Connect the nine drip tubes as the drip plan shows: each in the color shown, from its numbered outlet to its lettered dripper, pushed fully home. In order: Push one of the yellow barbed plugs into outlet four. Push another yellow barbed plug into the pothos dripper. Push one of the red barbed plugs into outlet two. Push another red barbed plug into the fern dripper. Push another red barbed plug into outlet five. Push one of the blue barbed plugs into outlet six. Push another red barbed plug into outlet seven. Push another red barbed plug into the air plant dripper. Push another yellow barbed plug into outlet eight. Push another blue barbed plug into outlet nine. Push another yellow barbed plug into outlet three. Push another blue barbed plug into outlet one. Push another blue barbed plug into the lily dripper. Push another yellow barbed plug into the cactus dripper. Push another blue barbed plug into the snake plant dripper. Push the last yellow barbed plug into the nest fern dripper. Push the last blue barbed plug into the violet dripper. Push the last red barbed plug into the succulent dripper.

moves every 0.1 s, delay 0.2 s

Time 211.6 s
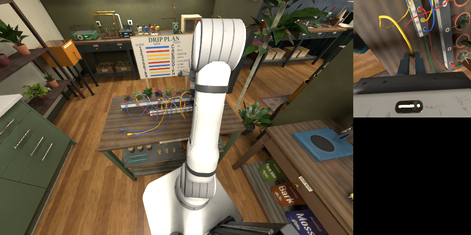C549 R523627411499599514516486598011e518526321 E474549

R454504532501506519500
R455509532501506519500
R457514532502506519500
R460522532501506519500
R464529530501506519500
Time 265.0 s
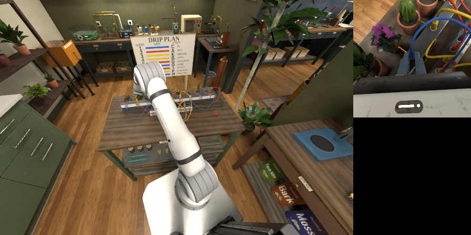C549 R462661439543576549576500435011e474558346 E474549

R500501500499500501510
R500501500499500501505
hold
hold
R500500499500500500500
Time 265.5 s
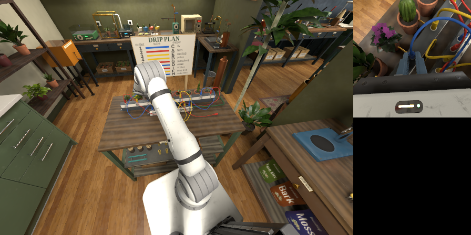C549 R462661439542576549576500435016e474558346 E474549

hold
R500500500
hold
hold
hold
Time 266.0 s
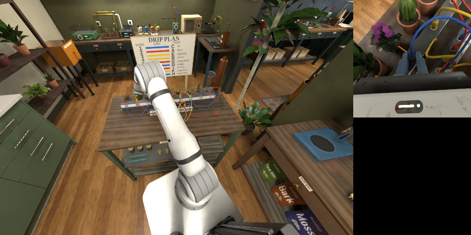C549 R462661439542576549576500435016e474558346 E474549

hold
R500499500
R500497500
hold
R500497499
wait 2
R501499500500500500484
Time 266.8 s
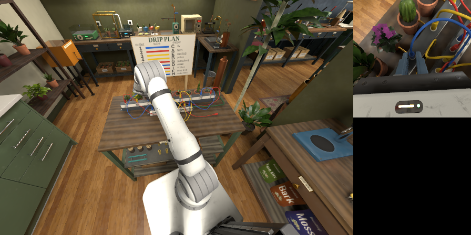C549 R462660438542576549576500435016e474558346 E474549

hold
hold
R500500500
hold
hold
